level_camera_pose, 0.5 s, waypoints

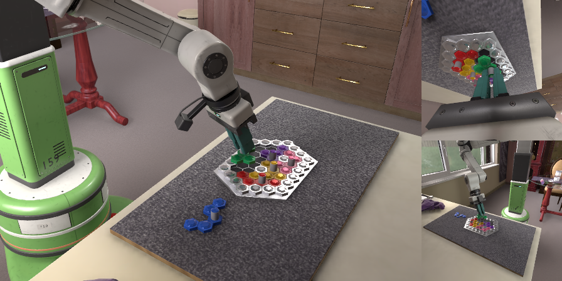R 69 454 743, 34 91 24, -57 0 82, 13. Base. Camera 524, 0 52 86, 100 0 0
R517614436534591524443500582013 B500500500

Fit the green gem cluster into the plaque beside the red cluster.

R517617436534591524443500582000
